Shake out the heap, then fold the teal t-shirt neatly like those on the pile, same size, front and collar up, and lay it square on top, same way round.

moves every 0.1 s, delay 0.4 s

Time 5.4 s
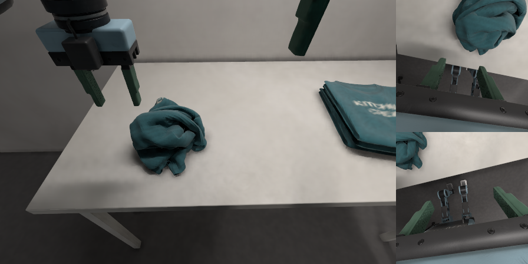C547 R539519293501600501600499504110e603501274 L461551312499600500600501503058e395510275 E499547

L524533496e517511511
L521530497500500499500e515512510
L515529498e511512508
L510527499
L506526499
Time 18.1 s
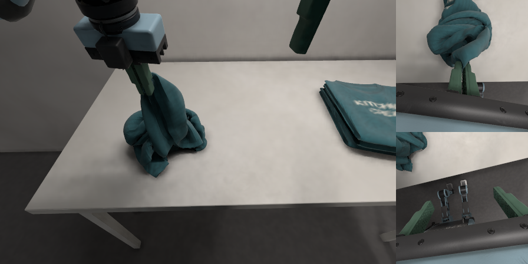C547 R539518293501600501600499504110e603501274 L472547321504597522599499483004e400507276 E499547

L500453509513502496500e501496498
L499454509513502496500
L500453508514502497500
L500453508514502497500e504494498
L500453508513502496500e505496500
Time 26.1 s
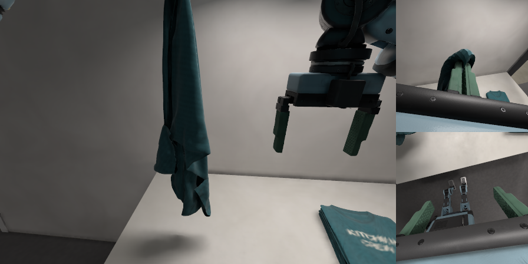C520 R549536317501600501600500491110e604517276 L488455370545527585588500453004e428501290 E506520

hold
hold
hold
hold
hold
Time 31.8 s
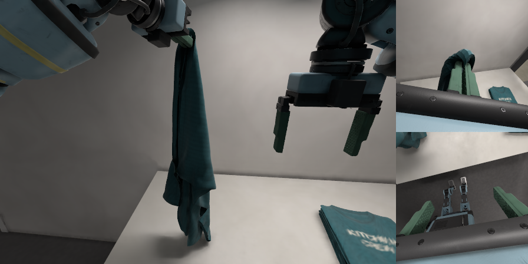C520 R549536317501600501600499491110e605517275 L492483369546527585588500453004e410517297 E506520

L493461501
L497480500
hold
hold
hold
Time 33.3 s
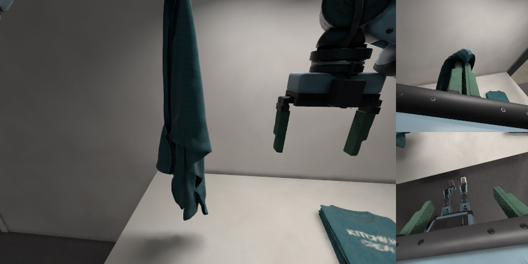C520 R549536317501600501600499491110e604517276 L488455370546527585588500452004e428501290 E506520

hold
hold
hold
hold
hold
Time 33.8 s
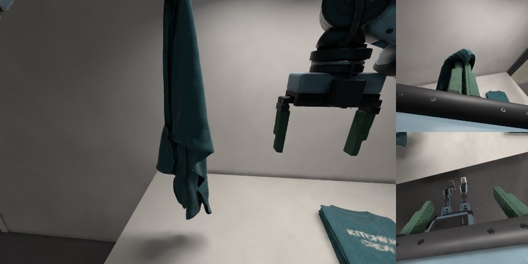C520 R549536317501600501600500491110e604517276 L488455370546527585588500452004e428501290 E506520

hold
hold
hold
hold
hold
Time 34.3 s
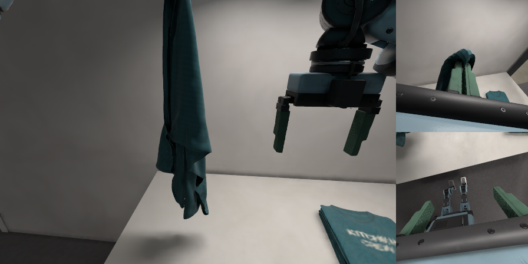C520 R549536317501600501600500491110e604517276 L488455370546527585588500452004e428501290 E506520

hold
hold
hold
hold
hold
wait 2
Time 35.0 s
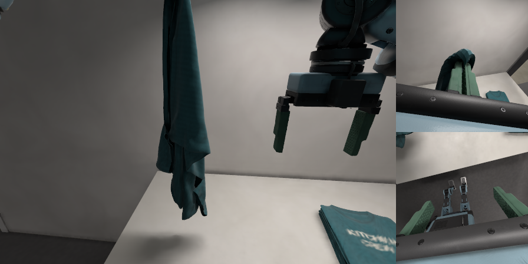C520 R549536317501600501600500491110e604517276 L488455370546527585588500452004e428501290 E506520

hold
hold
hold
hold
hold
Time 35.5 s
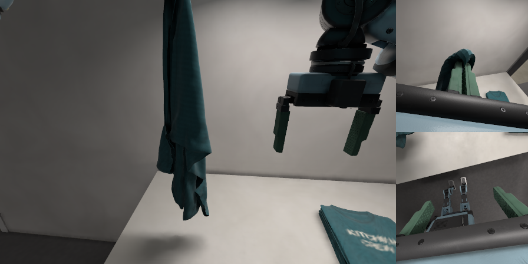C520 R549536317501600501600500491110e604517276 L488455370546527585588500452004e428501290 E506520

hold
hold
hold
hold
hold
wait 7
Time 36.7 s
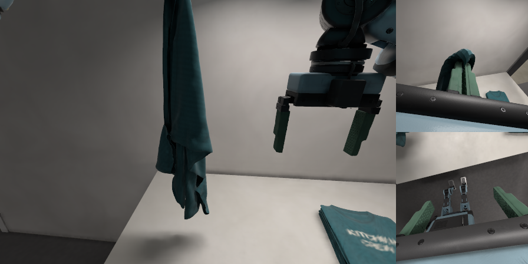C520 R549536317501600501600500491110e604517276 L488455370546527585588500452004e428501290 E506520

R499507502503498501460e505500496 L499502498495499496500
R499514504506495501500e510504495 L499505497491498492500
R499517504507494501500e512508496 L500506496490497490500
R499518505508494501500e512510497 L499507497489496490500
R498516505508494502500 L498506496489496491500
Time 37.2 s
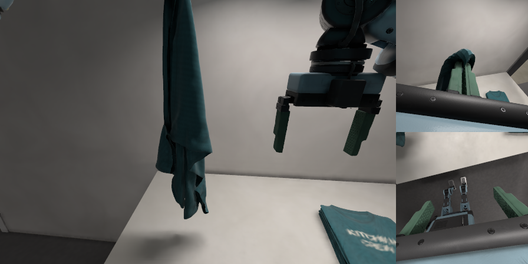C520 R549536317500600501600500491110e604517276 L488455370546527585588499453004e428501290 E506520

R498516505508494502500 L498506495490496491500
R498517505507494502500 L498507497490495491500
R498516505507494501500 L498507497489494491500
R498516505508494501500 L499506496489494491500
R499516504508494502500 L499506497490494491500
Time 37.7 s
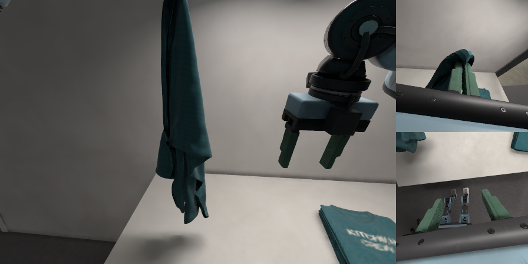C520 R549545320497599515600503502070e610521274 L487459368546536581589475461004e429500289 E506520

R498516504507495502500 L499506496490494492500
R498516504507495502500 L499507496490494492500
R498516504508494501500 L498507496490494491500
R498516505508494501500 L498507497490493491500
R497516505508494502500 L498506496490493492500
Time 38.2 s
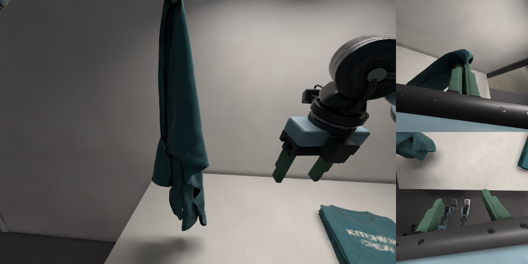C520 R548553322492596527599504513070e616527273 L486462366544543579586456476004e429500289 E506520

R498516504507494502500e510510494 L499506496490493492500
R498516504507494502500 L499506496490493492500
R498516504508494502500 L499506496490493492500
R498515504508494501500 L498505496490492492500
R498516504508494501500 L498506496490492493500
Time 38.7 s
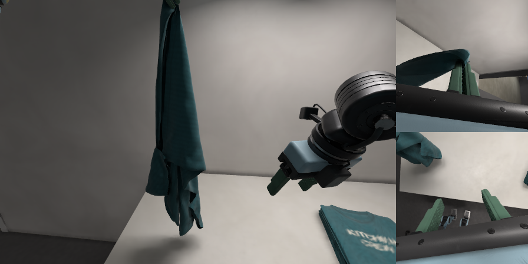C520 R546563325485590541597504525070e621534271 L485466364542551575579439498004e430500289 E506520

R498516504507495502500 L498506496491492493500
R498516503507495502500 L498506496491492493500
R497516502508494501500 L498507497490491493500
R496515501508494502500 L499507496490491493500
R496515500507494503500 L499506496491491493500
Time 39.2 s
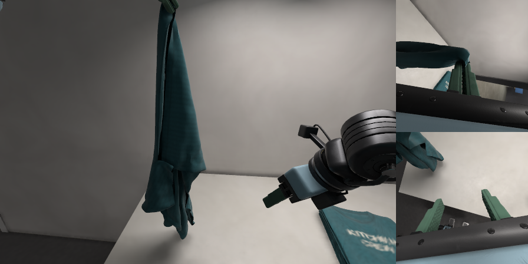C520 R545570327479584550593502535070e626540268 L485469362540558571569430519004e432499288 E506520

R496515499506494505500 L498506496491491493500
R495515498506493505500 L498506496491491493500
R495514497506493505500 L498506496491491494500
R494514496506494506500 L498506496491490494500
R494515496506494506500 L498506496491490494500
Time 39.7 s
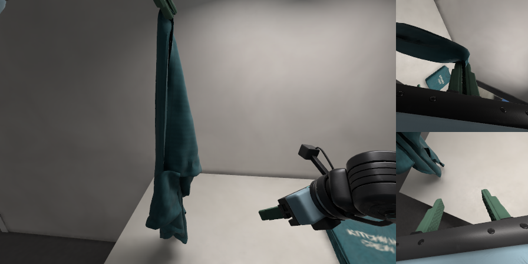C520 R543580328469575559589501547070e630548264 L484473360537566566552427544004e433498288 E506520

R494515495506494505500 L499507496491490494500
R495514496506494505500 L499507496491490494500
R494514495506493506500 L498506496491490494500
R494514495507493506500 L498506496492490494500
R495514496507494505500 L499506496493490493500
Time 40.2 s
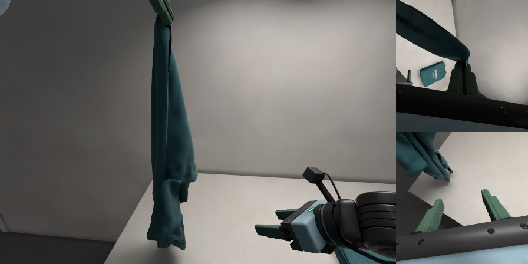C520 R540588327454564562582503557070e634556259 L483477358534572561534431564004e435498287 E506520

R495514496506494505500 L498506497494489493500
R494514495506494506500 L498505497495489492500
R494514495506494506500 L498505497496489492500
R495514495506493505500 L498505497496490492500
R495514495506493505500 L499505497495490492500
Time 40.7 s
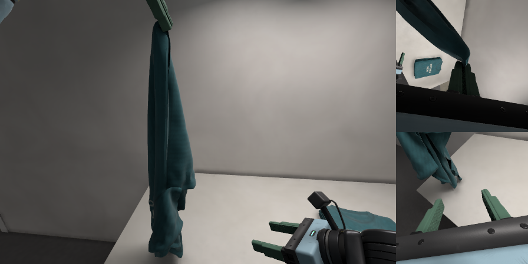C520 R537596325441551563574503567070e637564253 L482480356532577556512438578004e435499288 E506520

R495514495506494505500 L499505497495489492500
R495514495506494505500 L499505496495489493500
R495514495506494506500 L498505496496490493500
R495513495506494505500 L499505497496490493500
R497508497504496503500 L499503498497494495500
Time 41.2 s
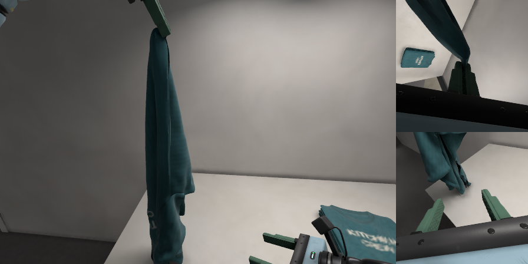C520 R535602322430539560566503575070e638571248 L481483355532576556489444582004e429501290 E506520

hold
hold
hold
E500502
E505515
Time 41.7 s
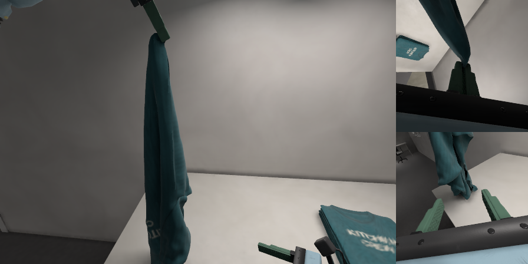C520 R532609320421527556558500582070e637579246 L481485353532577556468453582004e425503291 E506520

E515537
E522555
E523555
L500500500500499500500 E515538
hold
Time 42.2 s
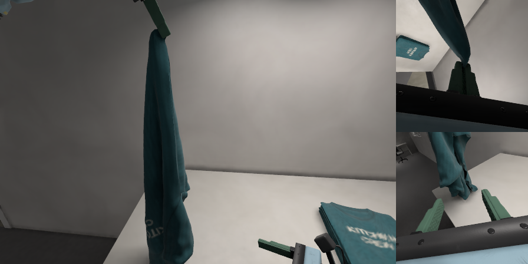C522 R533608320422527556558500581070e638578244 L482485353532577555469453583004e425502292 E506522

hold
hold
hold
L500499500
hold
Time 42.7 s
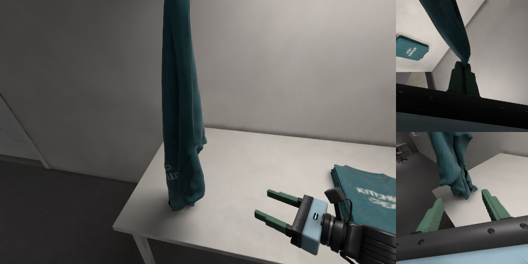C534 R541603317427527563565500576070e639573233 L493480355537577553476453585004e431497298 E511534

hold
hold
hold
hold
hold
hold
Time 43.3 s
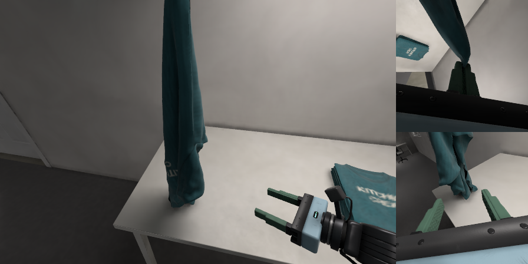C535 R541603317427527563565500576070e639573233 L493479355537577553476453585004e432497298 E511534

hold
hold
hold
hold
hold
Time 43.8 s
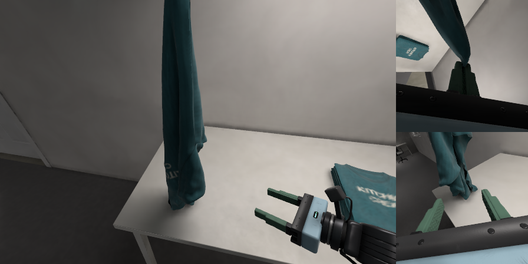C535 R541603317427527563565500576070e639573233 L493479355537577553476453585004e432497298 E511534

hold
R492501500502498504482 L500496499501500499500
R485502500504496507500 L500492498
R483504500505495508500 L499490497502500499500
R483503501506495509500 L500490497502500499500
R482502500505495509500 L499490497502500499500
R482502500505495509500e489521506 L499490497
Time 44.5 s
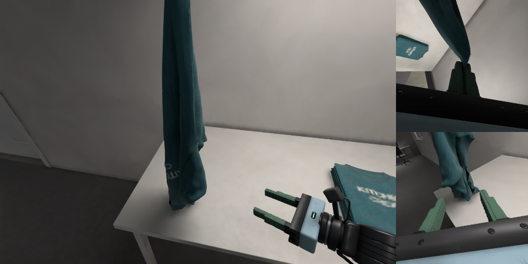C535 R540603317426525562564501577063e638574233 L493479355537576553476453585004e431497298 E511534

R483502500505495509500e488519507 L499490497501500499500
R484503501505496509500e487519507 L500491498502500499500
R484503500505496508500e487518508 L500491498502500499500
R483503500505495508500 L500490497502500499500
R483502500505495509500 L500490497
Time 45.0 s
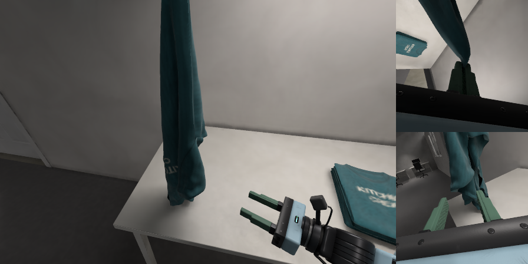C535 R530605317417506556556503583052e633587236 L493474353538574555475451583004e433494296 E511534

R484502500506495509500 L499490497502500499500
R484503500505495508500 L499491498502499498500
R483503500505495508500 L499490498
R483502500505495509500 L500490497501500499500
R484503499505495509500e483510514 L500491497502500499500
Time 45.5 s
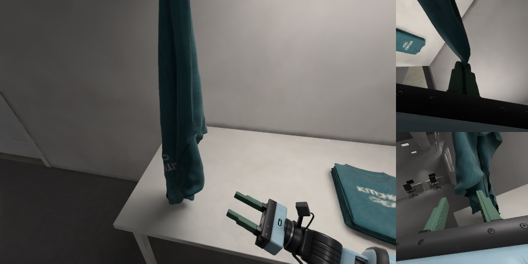C535 R520606317413485547547503588052e625597241 L493468352540572557475449582004e434492294 E511534

R485503499505496508500e483508515 L500491498502500499500
R486502500505496508500 L499490498502500499500
R490502500
L500498499
R500500500500500500500
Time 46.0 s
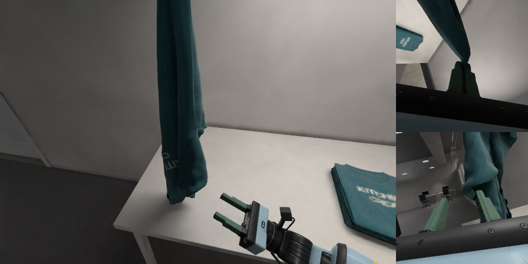C535 R511608317413468536538501593052e616604247 L492463350541569560473447580004e435490292 E511534

hold
hold
hold
hold
hold
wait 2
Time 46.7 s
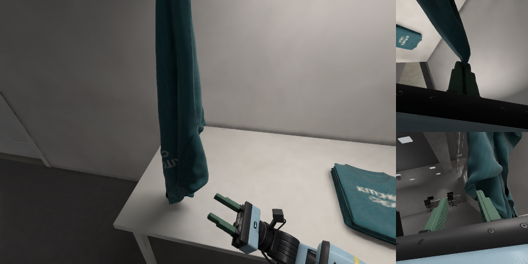C535 R508608317414461532535500594052e611607251 L492461350542568560473446580004e436489290 E511534

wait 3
R487497507
R474493513
R467491516
R469492515
R477490511
R485490507
R488490504
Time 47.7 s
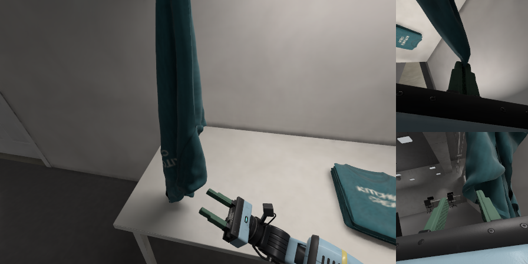C535 R502607320414461532535500594052e607608254 L492461350542568560473446580004e436489290 E511534

R489491504
R492494503
hold
hold
R501500499501500500478
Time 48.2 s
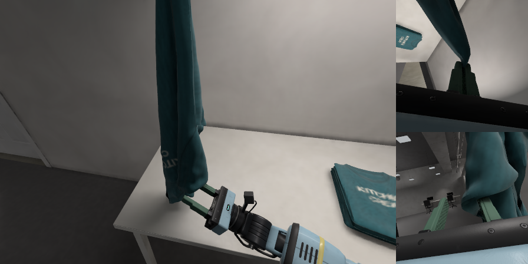C535 R490601325414461532535500594052e598609261 L492461350542568560473446580004e436489290 E511534

hold
R500500500500500500500
hold
hold
R500500500500500500490
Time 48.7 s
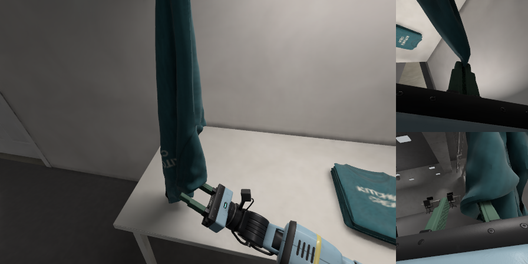C535 R489600326414461532535500594042e597609262 L492461350542568560473446580004e436489290 E511534

R500500500500500500490
R500500500500500500490
R500500500500500500490
hold
hold
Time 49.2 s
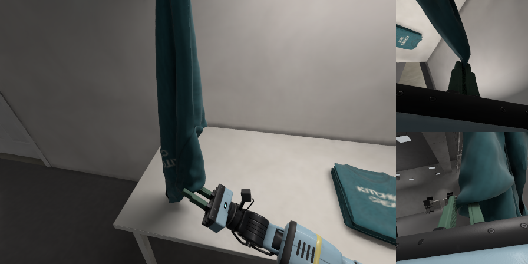C535 R489600326414461532535500594020e597609262 L492461350542568560473446580004e436489290 E511534

R500500500500500500495
R500500500500500500495
hold
hold
hold
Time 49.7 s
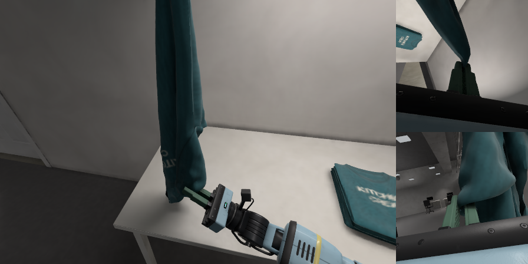C535 R489600326414461532535500594010e597609262 L492461350542568560473446580004e436489290 E511534

hold
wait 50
R509498508498502495500 L497502502499498498500
R519496517496505490500 L493505504499496496500
R524494521496506488500 L492505506499495495500
R524495520496507488500 L492505506498495495500
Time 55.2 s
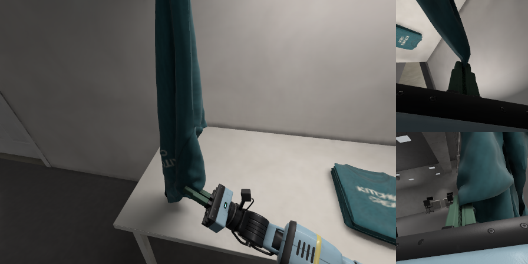C535 R489600326414461532535500594003e597609262 L492461350542568560473446580004e436489290 E511534

R526494518495508488500 L493504504498495496500
R527493517495508488500 L492503504498495496500
R528492516495508489500 L493502504499495495500
R528492515496508489500 L492502505499495495500
R529491514496509489500 L492501506498496496500
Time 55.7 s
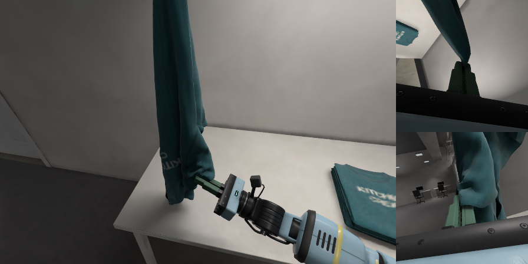C535 R497598333412475540542499591003e606601262 L490463352542566562465449579004e431491293 E511534

R531489513496510490500 L492500505498496496500
R533489510496510490500 L493500504499495495500
R533489509496510490500 L492500505499494495500
R533488508496511491500 L492500505498495495500
R533487508496511492500 L492501506498495495500
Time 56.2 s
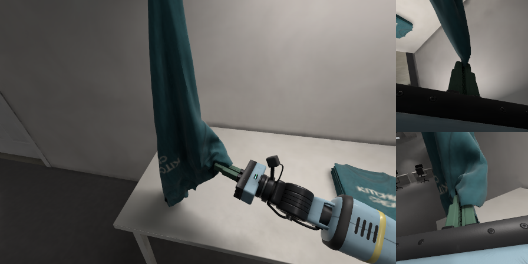C535 R513594342417500556556496583003e617589261 L485465355542565563453456576004e427493294 E511534

R533486509496511492500 L492501505499495496500
R532484511496512492500 L492501505499495496500
R531482514497511493500 L493501505499495495500
R529481518498510495500 L492502505498495495500
R528479521499510496500 L492503505498495496500
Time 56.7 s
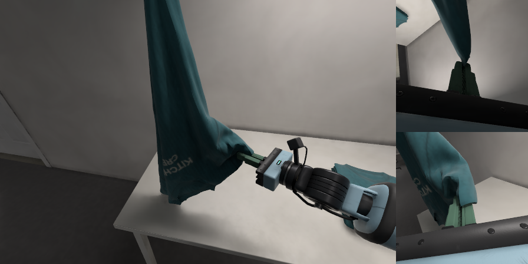C535 R531587347432518571570491570003e626577257 L481465358542563565442463573004e423495295 E511534

R526478522499510497500 L493504505499495496500
R526476522498510497500 L493504505499495495500
R525475521498509497500 L492505505498496495500
R524473518498509498500 L492507505498496496500
R523473516498509499500 L492508505499495496500
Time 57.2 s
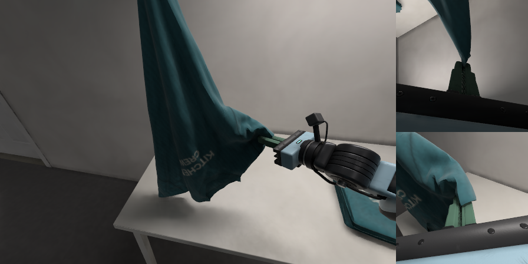C535 R547577356449528582582485556003e630567256 L477466360541561568433470568004e420497296 E511534

R523472514498508499500 L492508504499495495500
R523471513497508499500 L492509504498495495500
R521470511497508499500 L492510505498495495500
R520470508497508499500 L492512505498495496500
R520470506497507500500 L492513505498495496500
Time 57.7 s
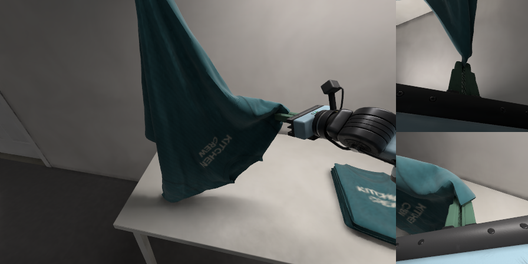C535 R561563366465533588589484542003e629557259 L473470363540559570425477562004e415500298 E511534

R519468504498506500500 L492513505499495495500
R518468502498506500500 L493514505499495495500
R516468500497506501500 L492515505498495495500
R515468498497505501500 L492514505498496496500
R514468497497505501500 L493515505498496496500
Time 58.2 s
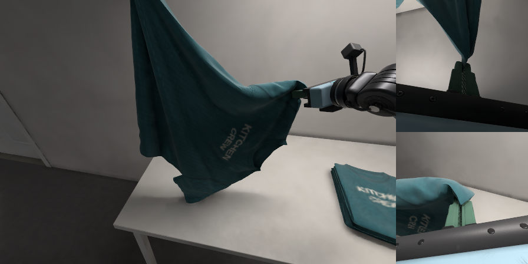C535 R571549371477538590594484531003e628548261 L469475366539558571419485556004e409505299 E511534

R513468495497504502500 L493515505499495495500
R511467493496503502500 L492516505499495495500
R510467491496503502500 L491515504498495496500
R509467489497503502500 L492515504498495496500
R508468487497502502500e497481495 L493515505498495495500
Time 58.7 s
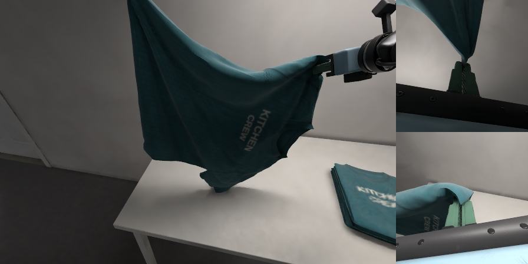C535 R581530371486543589597487521003e626539262 L464483369537557573413495549004e402512300 E511534

R507468486497501503500 L493514505498495495500
R505467484497501503500 L492513505499495496500
R504468483497500503500 L492513505499495496500
R503467481497500503500 L492513505498495495500
R502468480497499503500 L492511505498495495500
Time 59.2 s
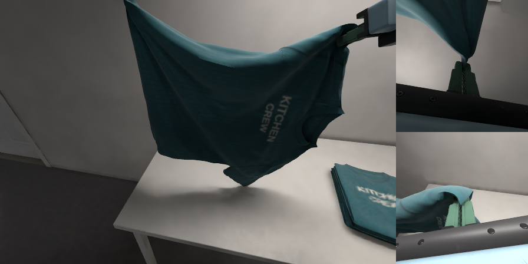C535 R586513366488548587598493517003e624529261 L460492372535555575408504540004e396518301 E511534

R500468479498498502500 L492510505499495496500
R500471480498498502500 L493509504499496496500
R500482487 L496505502499497497500
R500494495499500501500
hold
